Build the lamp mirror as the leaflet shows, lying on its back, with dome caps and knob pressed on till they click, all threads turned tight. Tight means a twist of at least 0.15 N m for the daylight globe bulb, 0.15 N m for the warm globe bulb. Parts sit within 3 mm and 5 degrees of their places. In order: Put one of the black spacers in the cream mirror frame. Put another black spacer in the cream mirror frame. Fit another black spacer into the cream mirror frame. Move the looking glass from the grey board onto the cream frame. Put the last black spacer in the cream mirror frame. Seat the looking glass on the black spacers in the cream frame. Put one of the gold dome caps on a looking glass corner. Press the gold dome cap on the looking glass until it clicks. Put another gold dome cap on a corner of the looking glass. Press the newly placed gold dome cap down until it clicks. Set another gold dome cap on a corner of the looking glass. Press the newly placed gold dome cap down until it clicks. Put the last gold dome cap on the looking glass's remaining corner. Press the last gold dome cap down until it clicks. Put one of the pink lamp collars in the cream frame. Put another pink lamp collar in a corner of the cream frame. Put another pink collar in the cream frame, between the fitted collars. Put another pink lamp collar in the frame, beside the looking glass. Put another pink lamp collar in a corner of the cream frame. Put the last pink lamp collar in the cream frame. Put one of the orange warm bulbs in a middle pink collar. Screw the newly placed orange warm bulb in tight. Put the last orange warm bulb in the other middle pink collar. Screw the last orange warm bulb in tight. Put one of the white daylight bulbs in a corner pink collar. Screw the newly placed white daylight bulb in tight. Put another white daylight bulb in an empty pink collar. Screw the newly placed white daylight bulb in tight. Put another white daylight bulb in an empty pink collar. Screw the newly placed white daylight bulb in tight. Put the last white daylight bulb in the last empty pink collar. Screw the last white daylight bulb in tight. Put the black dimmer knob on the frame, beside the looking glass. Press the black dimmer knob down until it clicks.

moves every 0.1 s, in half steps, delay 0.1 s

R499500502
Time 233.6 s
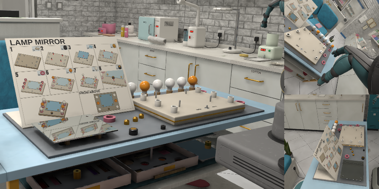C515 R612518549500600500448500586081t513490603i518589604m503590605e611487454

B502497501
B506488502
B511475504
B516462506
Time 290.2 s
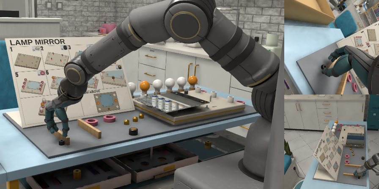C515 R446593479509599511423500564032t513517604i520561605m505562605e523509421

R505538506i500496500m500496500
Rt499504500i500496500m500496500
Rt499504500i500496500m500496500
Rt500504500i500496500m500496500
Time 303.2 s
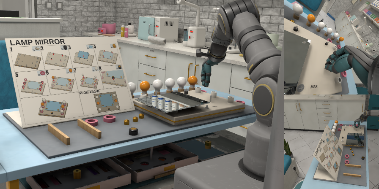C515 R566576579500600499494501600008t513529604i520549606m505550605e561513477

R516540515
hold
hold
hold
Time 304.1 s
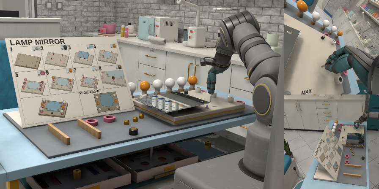C515 R571583583499600500499500600008t513529604i520549606m505550605e564519481

R497512497501500498500
R498514499
R498514499
R500516500
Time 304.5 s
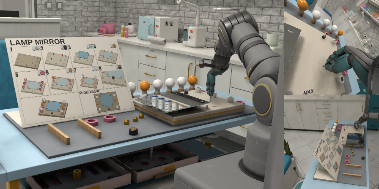C515 R570585583501600500500500600008t513529604i520549606m505550605e563519481

R500516500
R500516500
R500516500
R500514500
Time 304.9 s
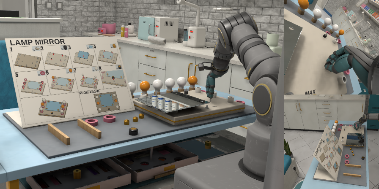C515 R570588583501600500499500600008t513529604i520549606m505550605e563520482

R500516500
R500514500
R500512500
hold
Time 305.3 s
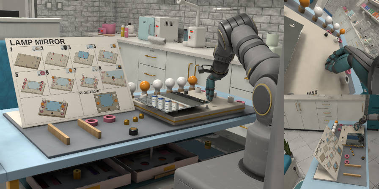C515 R570590583501600500499500600008t513529604i520549606m505550605e563521482

hold
hold
Rt501507498i499496499m500497499
R500498500t500502500i500499500m500499500
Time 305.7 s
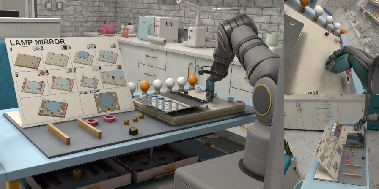C515 R570591583501600500499500600008t513529604i520549606m505550605e563522482

Rt500499500i500501500m500501500
R500496500t500499500i500501500m500502500
R500494500t500498500i500502500m500502500
R500490500t500498500i500503500m500503500
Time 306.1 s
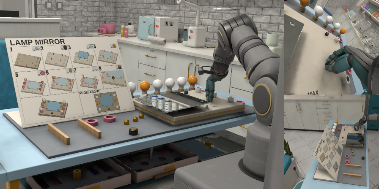C515 R570591583501600500499500600011t513527605i520550606m505552606e563521482

R500478500t500493499i500508499m500507499
R499464498t500493500i500508500
R495444490502498501500i500506500m500505500
R486430475504496501500t500497500
